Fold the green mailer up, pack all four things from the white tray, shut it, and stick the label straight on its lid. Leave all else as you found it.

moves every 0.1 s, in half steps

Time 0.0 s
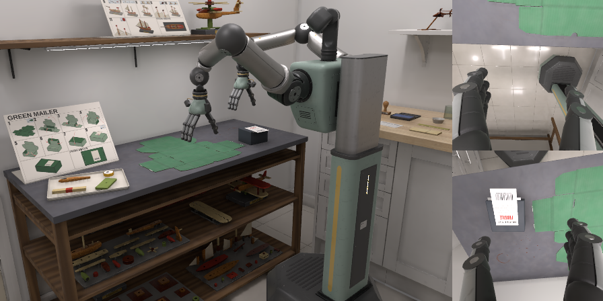C518 R521602759500600500422500437126t500425645i523574647m500574647r477574647e596513756 L472607641500600500577500563126t500576645i523426647m500426647r477426647e503512577

R504498499 L504498499
R504494499 L504492499
R504480499e496484499 L502480499e497482503
R504464499e496466499 L502464499e495466504
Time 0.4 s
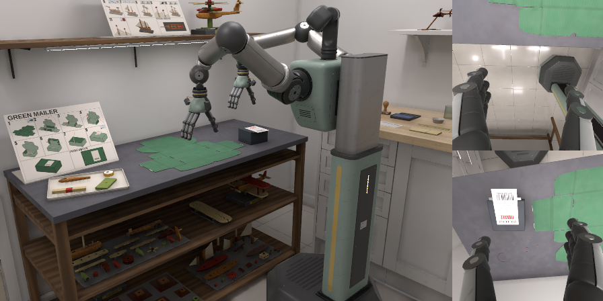C518 R521599759500600500422500437126t500425645i523574647m500574647r477574647e596512756 L472604641500600500577500563126t500576645i523426647m500426647r477426647e504511577

R502452501e497456497 L504452499e497456503
R504446499e496456495 L504444499e501454502
R504448499e497458497 L504448499e501454502
R504458501e495462497 L504458499e497460503
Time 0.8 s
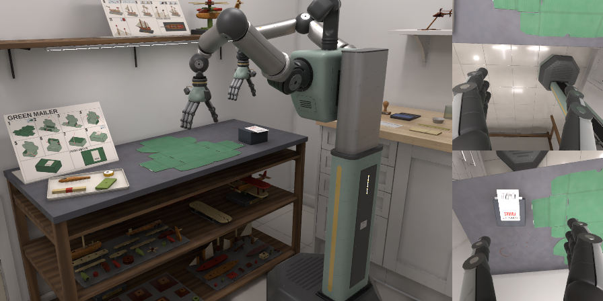C518 R521588759500600500422500437126t500425645i523574647m500574647r477574647e596502756 L472594641500600500577500563126t500576645i523426647m500426647r477426647e504501577

R502460501e495462497 L502460499e495460504
R502460499e496462499 L502460501e495460504
R502468499e494466502 L504468499e492464502
R504484499e494480502 L504482499e492480502
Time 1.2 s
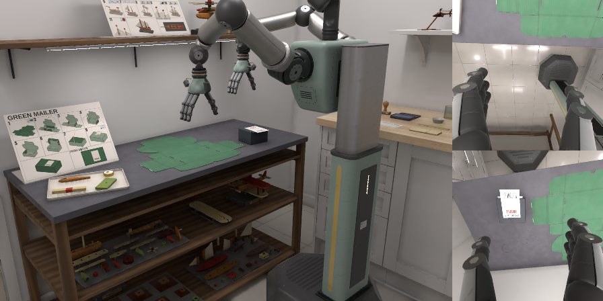C518 R521581759500600500422500437126t500425645i523574647m500574647r477574647e596493756 L472586641500600500577500563126t500576645i523426647m500426647r477426647e504492577

hold
hold
hold
hold
hold
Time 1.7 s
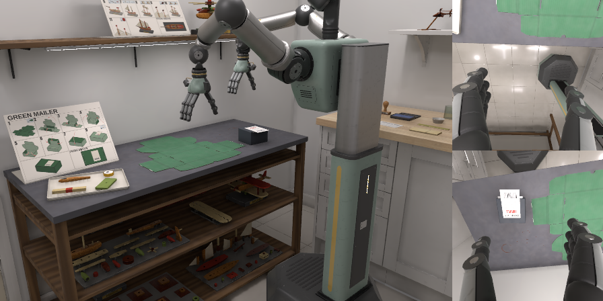C518 R521581759500600500422500437126t500425645i523574647m500574647r477574647e595492756 L472586641500600500577500563126t500576645i523426647m500426647r477426647e503491577

B500503500
B499510501
B498519502
B498527503
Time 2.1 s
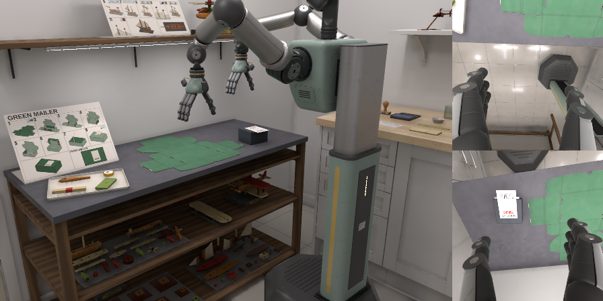C518 R517581755500600499422500437126t500425645i523574647m500574647r477574647e592492753 L469586637500600499577500564126t500576645i523426647m500426647r477426647e501491574

B498535504
B497541505
B496547505
B496552505
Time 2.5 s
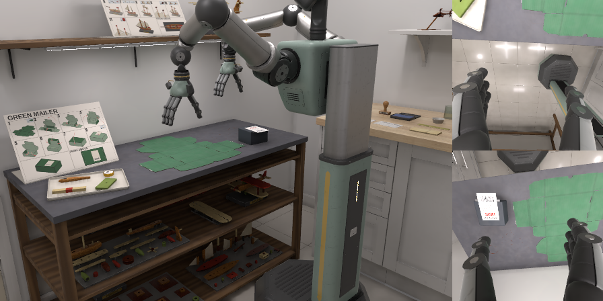C518 R501581740500600499423500436126t500425645i523574647m500574647r477574647e578492741 L455586622500600500576500565126t500576645i523426647m500426647r477426647e489491560

B496555506
B495557506
B495560506
B495560506
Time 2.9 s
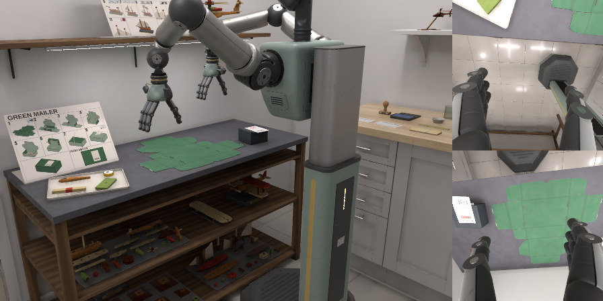C518 R481581720500600500424500434126t500425645i523574647m500574647r477574647e558492722 L437586600500600500575500566126t500576645i523426647m500426647r477426647e472491540

B495558507
B496555506
B496552506
B496549505
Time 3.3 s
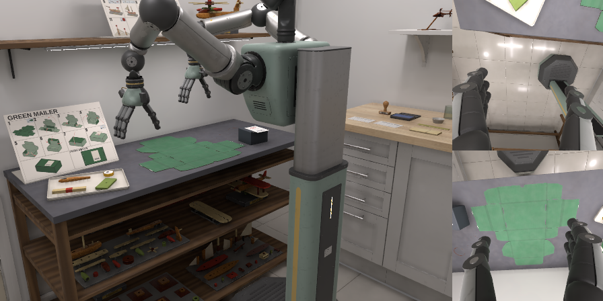C518 R464581703501600500426500433126t500425645i523574647m500574647r477574647e539492704 L422586583500600500574500567126t500576645i523426647m500426647r477426647e457491521

B497544505
B498536504
B498529503
B498521502
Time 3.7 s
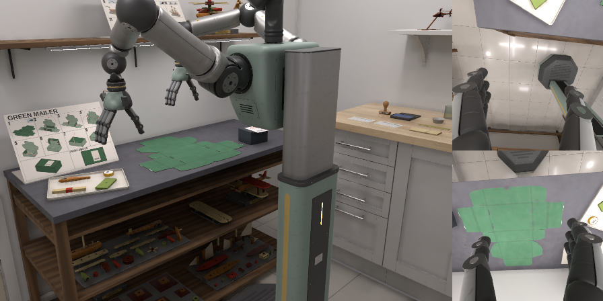C518 R450581688501600500426500432126t500425645i523574647m500574647r477574647e526492692 L409587567501600500573500568126t500576645i523426647m500426647r477426647e446491507

B499513502
hold
hold
hold
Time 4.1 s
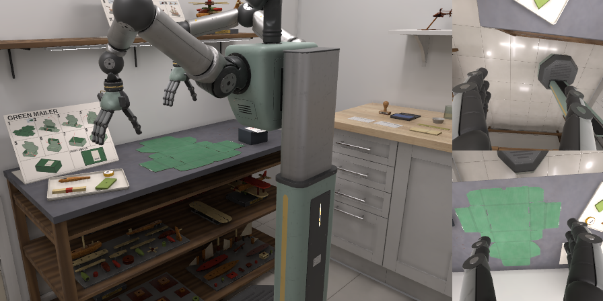C518 R449581687500600500427500432126t500425645i523574647m500574647r477574647e524492689 L409586566500600500573500569126t500576645i523426647m500426647r477426647e444491504

hold
hold
hold
hold
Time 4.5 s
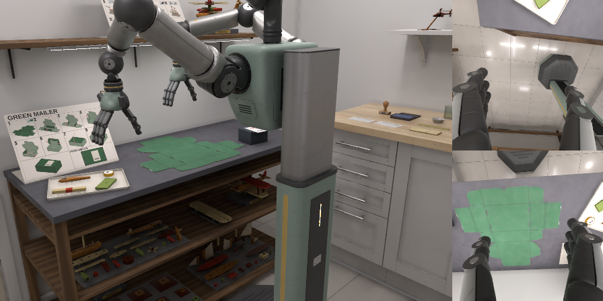C518 R449581686501600500427500432126t500425645i523574647m500574647r477574647e524492689 L408586566500600500573500569126t500576645i523426647m500426647r477426647e444491504

hold
hold
hold
hold
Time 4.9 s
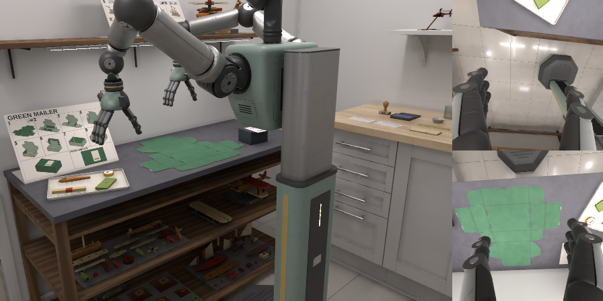C518 R449581687500600500427500432126t500425645i523574647m500574647r477574647e524492689 L409586566500600500573500569126t500576645i523426647m500426647r477426647e444491504

L502500499500498500500
L500500500502494499500
L501502502506486498500
L499506504507478496500
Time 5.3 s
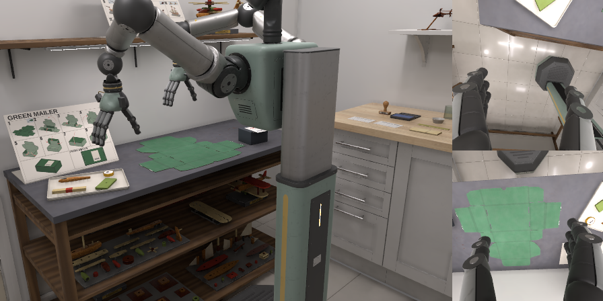C518 R449581687501600500427500432126t500425645i523574647m500574647r477574647e524492689 L408587566501600502567497574126t500576645i523426647m500426647r477426647e444492503

L497508505507472496500
L495510505509466494500e488534485
L494514510512460491500e486544481
L493518512513454488500e486546481
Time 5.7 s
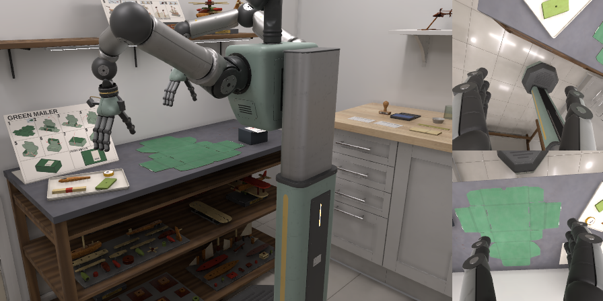C518 R449581687501600500427500432126t500425645i523574647m500574647r477574647e524492689 L406590568506599511544487589126t500576645i523426647m500426647r477426647e442499500

L494520516513450486500e483548484
L495524520512446484500e480556487
L495528526511442480500e478562487
L496530530510440476500e475564492
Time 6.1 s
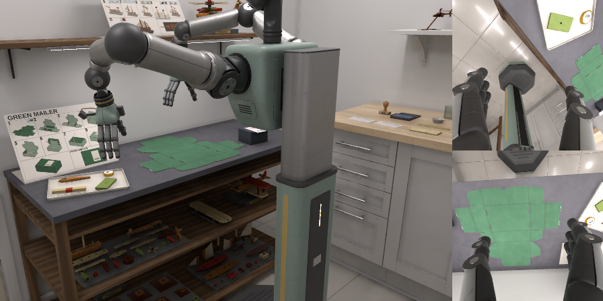C518 R449581687500600500427500432126t500425645i523574647m500574647r477574647e524492689 L405596573512596524501476597126t500576645i523426647m500426647r477426647e439511496

L495532536509438473500e472568497
L498532544508438469500e470568504
L499532550505438465500e466568513
L501532556503438464500e466568520
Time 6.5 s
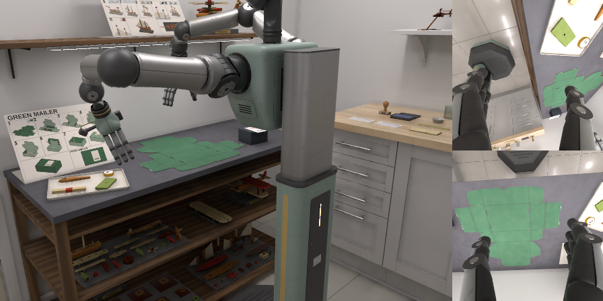C518 R449581687500600500427500432126t500425645i523574647m500574647r477574647e524492689 L403604584521591537450478584126t500576645i523426647m500426647r477426647e433525497

L502532562500440461500e463564525
L506530567495442460500e458560536
L508530568491444459500
L509526572489448459500
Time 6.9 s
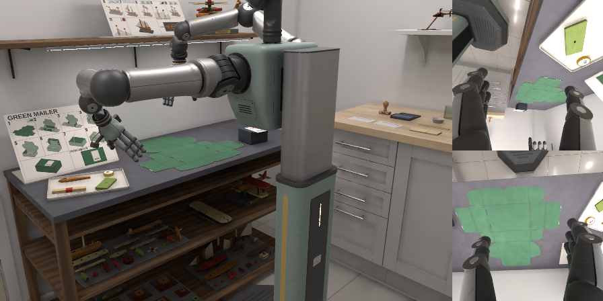C518 R449581687500600500427500432126t500425645i523574647m500574647r477574647e524492689 L404611599531584544416502554126t500576645i523426647m500426647r477426647e425538504

L510524574485450461500e461542554
L510518576482452464500e464528559
L511512578480452464500e460526567
L514512573476456467500e466518567
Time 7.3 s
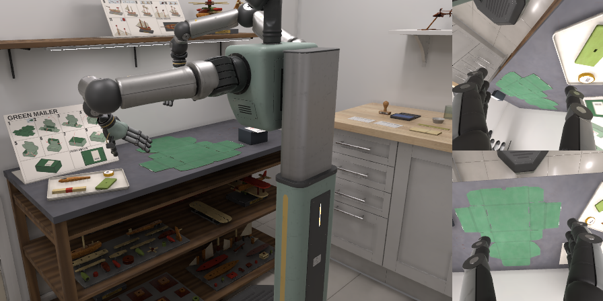C518 R449581687500600500427500432126t500425645i523574647m500574647r477574647e524492689 L406615615538581545408533520126t500576645i523426647m500426647r477426647e416546517

L512512565476460471500e470508566
L509506564476460473500e469506569
L509504556475464478500e476500565
L506500552474466482500e480490563
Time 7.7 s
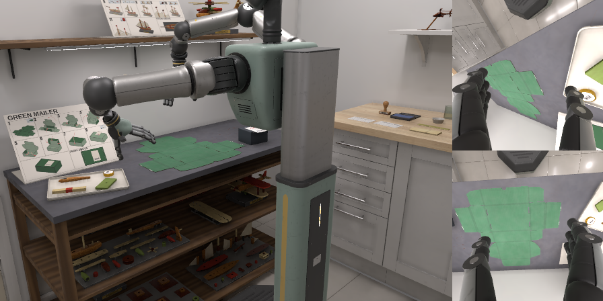C518 R449581687501600500427500432126t500425645i523574647m500574647r477574647e524492689 L407617629541581541415551486126t500576645i523426647m500426647r477426647e410546531

L504498546475468486500e479486562
L503496541478470487500e488486553
L502496537481472491500e486486549
L500494531481476493500e488484549
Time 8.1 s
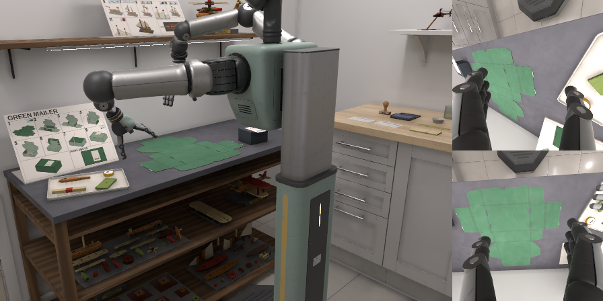C518 R449581687501600500427500432126t500425645i523574647m500574647r477574647e524492689 L407617638540584537426553459126t500576645i523426647m500426647r477426647e407543542

L499494525484478494500e491486542
L498494521487482497500e493484535
L498494517489486499500e496488530
L501494512494490500500e495492520
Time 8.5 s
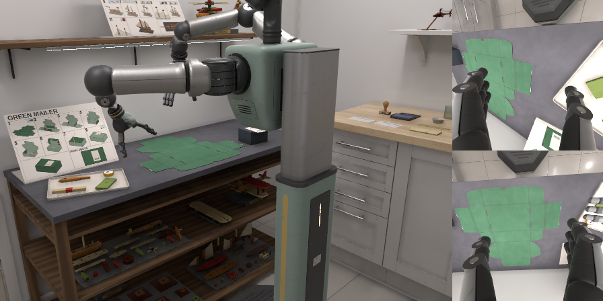C518 R449581687501600500427500432126t500425645i523574647m500574647r477574647e524492689 L406616642538586533434551445126t500576645i523426647m500426647r477426647e406540549

L502496506496492499500
hold
hold
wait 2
L504498501
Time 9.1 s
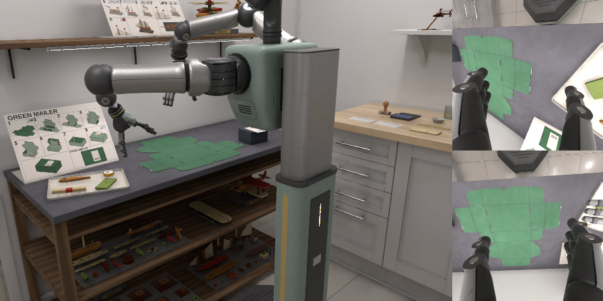C518 R449581687501600500427500432126t500425645i523574647m500574647r477574647e524492689 L406616643538586533435550443126t500576645i523426647m500426647r477426647e406539550

L506496500
hold
hold
hold
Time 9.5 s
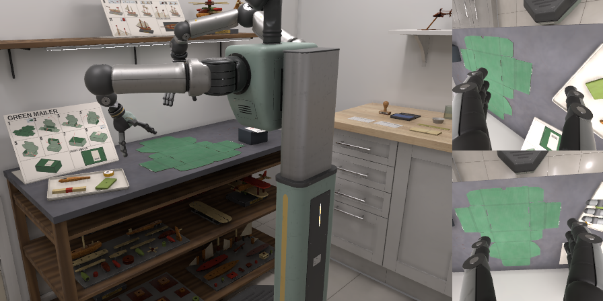C518 R449581687501600500427500432126t500425645i523574647m500574647r477574647e524492689 L406616643538586533435550443126t500576645i523426647m500426647r477426647e406539550

R520540519 Lt500496500i500504500m500504500r500504500
R535580538 L504496499t500493500i500507500m500507500r500507500
R540598547499502502500 Lt500490500i500510500m500510500r500510500
R540596547e515548548 Lt500489500i500510500m500510500r500510500
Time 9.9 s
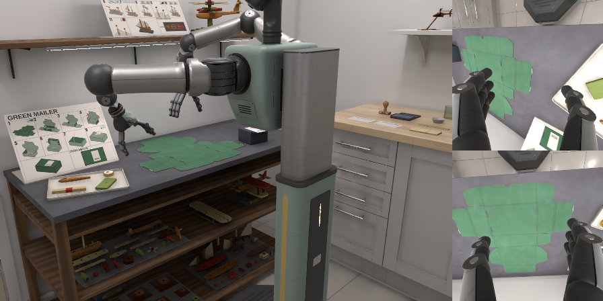C518 R456598695500600499426499433126t500425645i523574647m500574647r477574647e527499698 L406616643538586533435550443116t500568645i523435647m500435647r477435647e406539550

R541596545e513546540 Lt500490500i500511500m500511500r500511500
R541592543 Lt500492500i500511500m500511500r500511500
R541594543501502502500 Lt500494500i500511500m500511500r500511500
R539592545 Lt500495500i500511500m500511500r500511500
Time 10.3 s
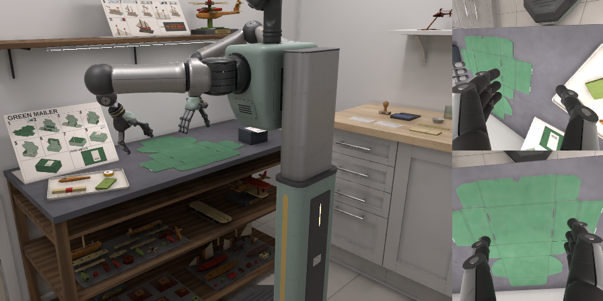C518 R464619704499600499426499433126t500425645i523574647m500574647r477574647e531510707 L406616643538586533435550443094t500559646i523447647m500447647r477447647e406539550

R539596545e514574536 Lt500494500i500510500m500510500r500510500
R536588542500502500500 Lt500493499i500504500m500504500r500504500
R524554527 Lt500491499i500504500m500504500r500504500
R510514508 Li500500499m500500499r500500499
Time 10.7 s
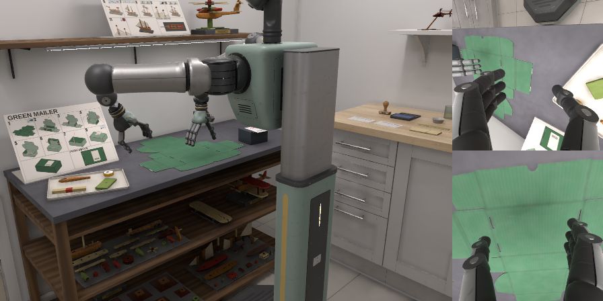C518 R470635712500600499425499434126t500425645i523574647m500574647r477574647e534522713 L406616643538587533435550443079t500551645i523454647m500454647r477454647e406539550

Lt500496501i500505500m500505500r500505500
Lt500501500i500501500m500501500r500501500
R502498499 Lt500499500
Lt500496500i500501500m500501500r500501500
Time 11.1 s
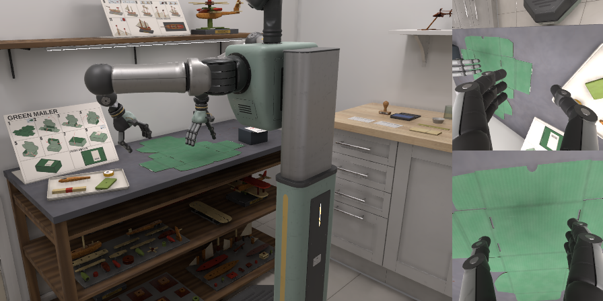C518 R470634711500600499425499434126t500425645i523574647m500574647r477574647e534522713 L406616643538586533435550443076t500550645i523456647m500456647r477456647e406539550

Lt500487499i500506500m500506500r500506500
R504498501 L502498501t500497500i500499500m500499500r500499500
hold
hold
hold
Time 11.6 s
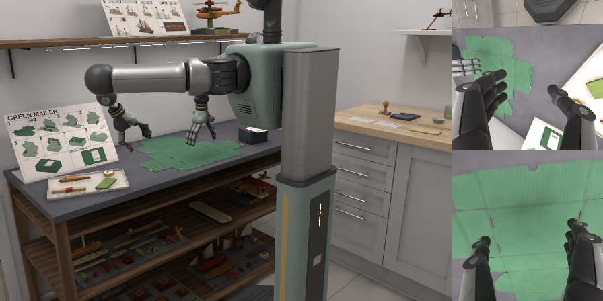C518 R470634712500600499425499434126t500425645i523574647m500574647r477574647e534522713 L406616643538586533435550443071t500545645i523456647m500456647r477456647e406539550

hold
R501526498
R501552498501498502500e491556505
R502558499
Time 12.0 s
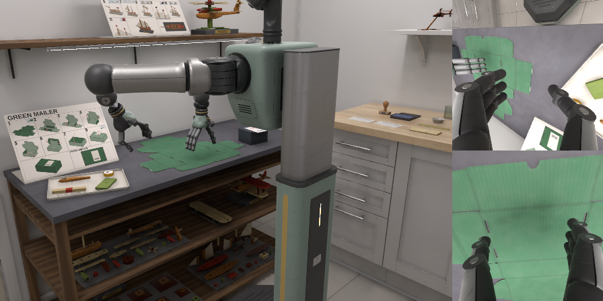C518 R470642711499600499425499433126t500425645i523574647m500574647r477574647e534528714 L406616643538586533435550443072t500545645i523456647m500456647r477456647e406539550

R502548501
R501534498
R503526497
R504518499
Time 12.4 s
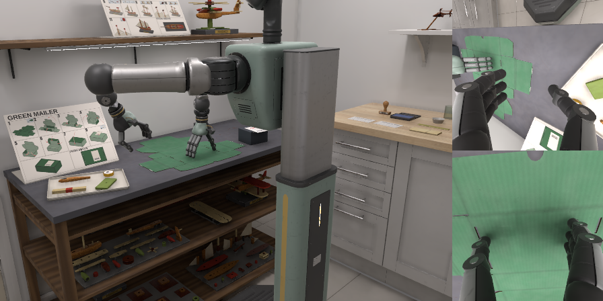C518 R470650711499600499425499433126t500425645i523574647m500574647r477574647e532534714 L406616643538586533435550443072t500545645i523456647m500456647r477456647e406539550

R502512501
R502506501
R504502499
hold
hold
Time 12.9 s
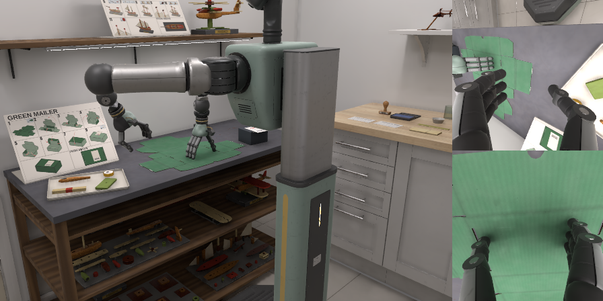C518 R470651711499600500425499433126t500424645i523574647m500574647r477574647e532535713 L406616643538586533435550443072t500545645i523456647m500456647r477456647e406539550

R509502473 L502504506509500495500
R516502444 L499510513518502489500
R516502429 L497512513519502486500
R515502427t500502501 L497512513521500486500
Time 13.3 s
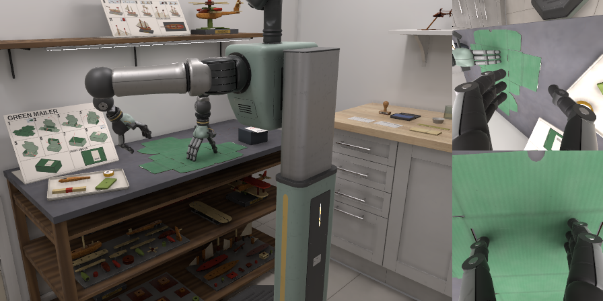C518 R471651702499600500425499433126t500423644i523574647m500574647r477574647e532535714 L406617645544580541438560449072t500545645i523456647m500456647r477456647e406542549

R517504427e487502491 L498512515521500486500
R517504427t500503501 L498512515521502486500
R518504429 L498512517521502486500
R518504429t500504502 L498512517521500486500
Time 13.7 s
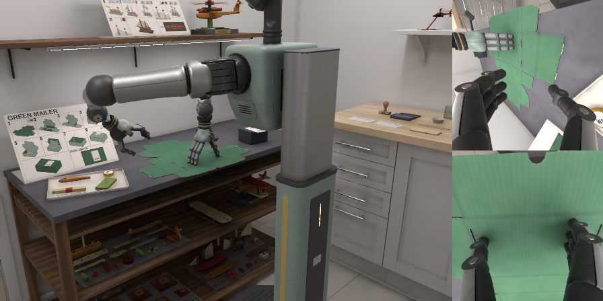C518 R474651687499600500425499433126t500422644i523574646m500574647r477574647e530535712 L405620649552567552445574460072t500545645i523456647m500456647r477456647e406548548

R520504428t500504502 L498514517521500486500
R519504426t500505502 L498514515521502486500
R517506427 L498512515521502486500
R516506431e474508482 L500512515519500486500
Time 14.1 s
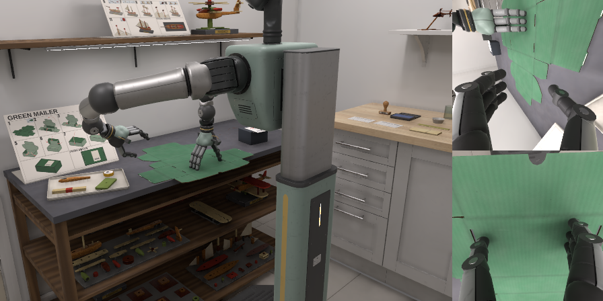C518 R477651673499600500425499433126t500423644i523575646m500574646r477574647e526537710 L404623653560552561454584473072t500546645i523456647m500456647r477456647e407554550

R513506455t500506502 L500506508512500492500
Rt500506503 L503500503
hold
Rt500506503
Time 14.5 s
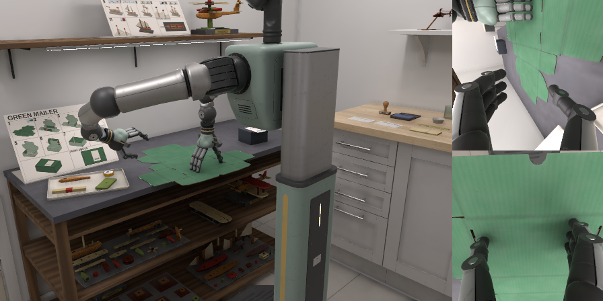C518 R478651667499600500425499433126t500423644i523575646m500575646r477574646e524537708 L404624654561547564456587478072t500546645i523456647m500456647r477456647e407557551

Rt500507503i500498501
R505506496498496501500
R507506496498492501500
R507506496498490501500t500507503m500499501
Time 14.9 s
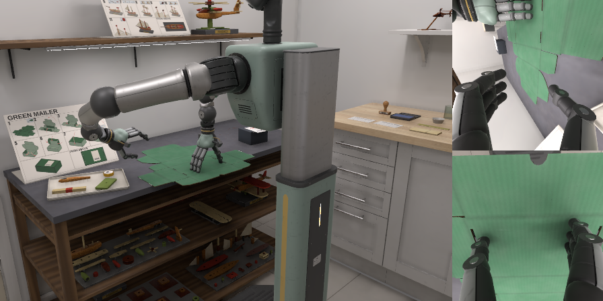C518 R478651667499600500427499432126t500423645i523575646m500575646r477575646e524537708 L404624654561547564456587478072t500546645i523456647m500456647r477456647e407557551

R505506496500490500500i500497501
Rm500498501
hold
hold
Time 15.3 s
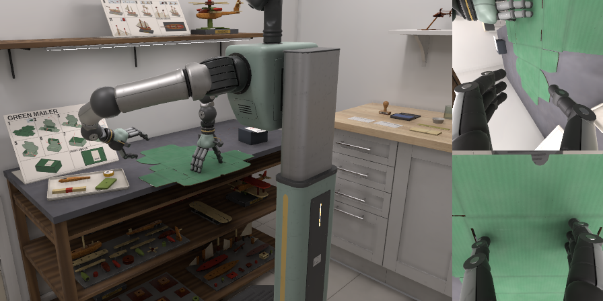C518 R478651667499600500429500429126t500424645i523575646m500575647r477575646e524537708 L404624654561547564456587478072t500546645i523456647m500456647r477456647e407557551

R503506497509498510500i500497501 L502518508505508495500t500503500i500497500m500497500r500497500
R507506494520498519500m500497501r500499501 L504538514508518490500t500505500i500495500m500495500r500495500
R507506496522498521500i500496502 L507542519509520487500i500496500m500496500r500496500
R505506496521498517500t500507502 L512534522511516489500
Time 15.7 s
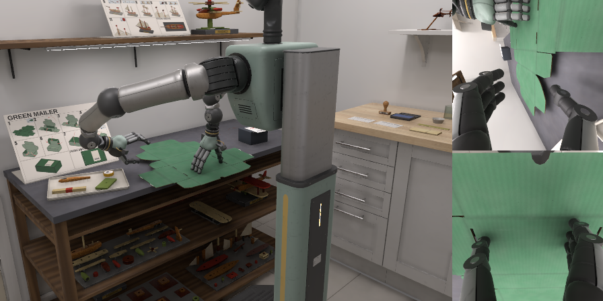C518 R479651666488598513429500429126t500424645i523575646m500575647r477574647e522537707 L404631657572538559461592488080t500549645i523452647m500452647r477452647e408560565

R505506496516498514500 L520526521511512489500
R503506497511498511500i500495502r500500499 L525518522509508489500
R502506499508498506500r500500499 L533510528509502489500
L542506534509500489500
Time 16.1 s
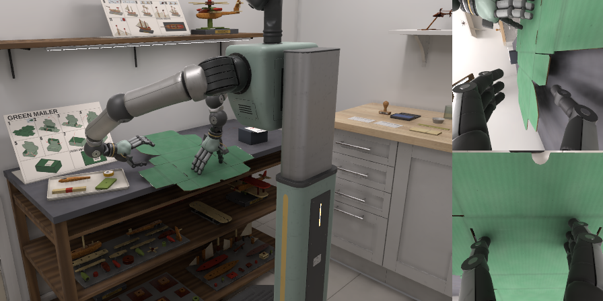C518 R479651666481596520430501429126t500425645i523575646m500574647r477573647e519537704 L410635663577527558469595498081t500550645i523452647m500452647r477452647e412566577

Ri500495502 L548502539510500491500
L555502543510498491500
Rt500506503m500498500 L557500542509496494500
L555500541509496495500
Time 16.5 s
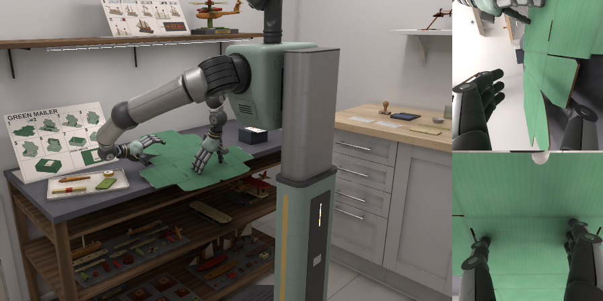C518 R479651666481596520430501429126t500425645i523575647m500574647r477574646e519537704 L422635672578518560475597504081t500550645i523452647m500452647r477452647e414573578

R501504502499498498500i500495502 L544498534508496498500
R501500502496498495500t500505502 L534498526
R500492506489500491500 L520498513
R496482509482500486500
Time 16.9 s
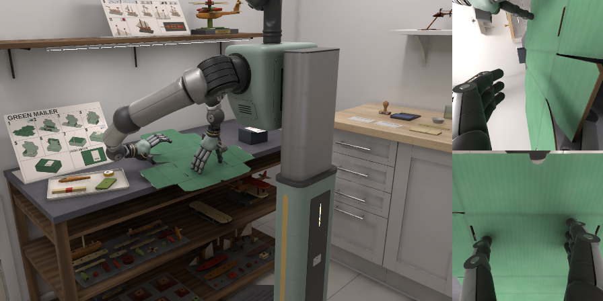C518 R479650667487598515430501429126t500428646i523571648m500572647r477574646e521537705 L427636677577516561475597506081t500550645i523452647m500452647r477452647e416577577

R492478510479500485500i500499500m500501500e521484517 L504498501
R491478513481504484500t500498499i500503498e516484512
R484482519484510488500t500496498e510492508 Lt500500499
R479488522487512491500
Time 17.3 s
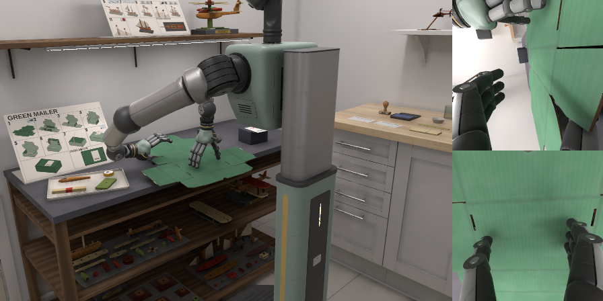C518 R476646670497600502426499432126t500427646i523573647m500574646r477574646e524533708 L427636677577516562475597506081t500551645i523452647m500452647r477452647e416577577

R486496516493510496500t500497499
R496504509498504499500i500501500
R499510504
R501518502
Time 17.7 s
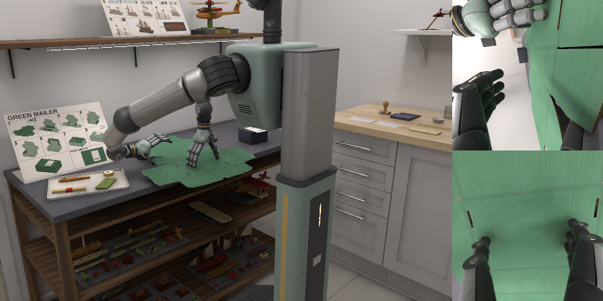C518 R474647672499600499424499434126t500425645i523574646m500574646r477574646e525534708 L427635677577516562475597506082t500551644i523452647m500452647r477452647e416577577

R502526501
R502530501 Lt500500501
R502522499r500499501 Lt500499501
R504518501 Lt500497501
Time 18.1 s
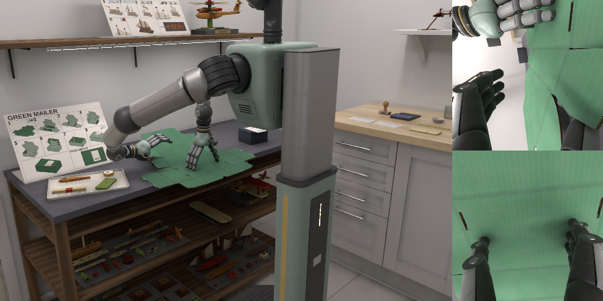C518 R473650672498600500424499435126t500423644i523574646m500574646r477574646e524537708 L427636677577516562475597506086t500555644i523452647m500452647r477452647e416577577

Lt500494501
Rr500499501 Lt500493501
Rt500502501 L502496501502500501500t500492501
Rm500501500 L502494499507500502500t500491501
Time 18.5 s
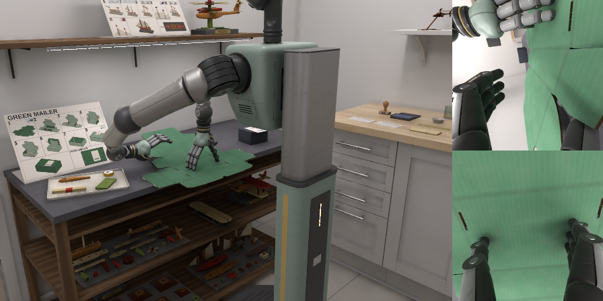C518 R473650672498600500424499435126t500423644i523574646m500574646r477575646e524537708 L427636676577515562475596508086t500555645i523452647m500452647r477452647e416577577

L503492497513502501500t500490501
Rt500503501 L503490495517506502500
Rr500498501 L504488493518510504500t500490500
L506482490516514504500t500490500
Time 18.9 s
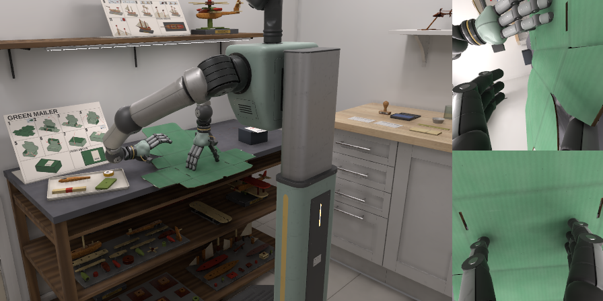C518 R473650672498600500424499435126t500423644i523574646m500574647r477575646e524537708 L427634675579510560474595518083t500553645i523452647m500452647r477452647e417577578

L508478485516518504500
L513478478521522507500t500491500
Rt500504502 L517478471526526512500t500491500
Rr500497501 L521480463531528514500
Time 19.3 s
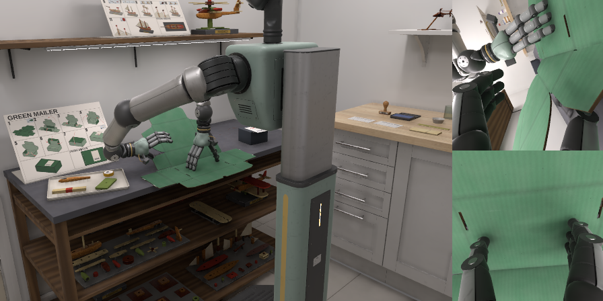C518 R473651672499600500424499435126t500423644i523574646m500574646r477575646e524537708 L430630669589506546473588540082t500551645i523452647m500452647r477452647e416573583

L524482458537530515500t500491500
Rm500499500 L525490454539530514500t500491500
Rt500504502 L527498453541526512500
L527502455533518508500t500491500
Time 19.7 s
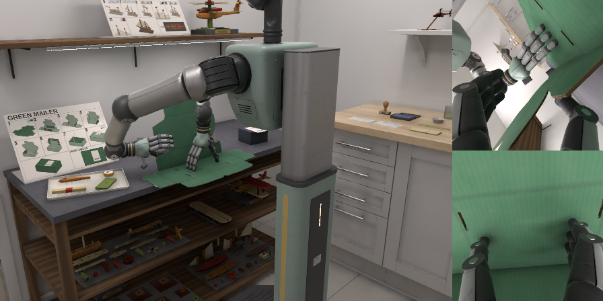C518 R473651672499600500425499434126t500424645i523574646m500574646r477575646e524537708 L435628659596504528476568569081t500550645i523452647m500452647r477452647e414569583

Rr500497502 L528506459524510506500
Rt500504502m500499501 L529510463516504506500
Rt500505502r500497502 L530514467510498506500
L528514472504494507500t500494500
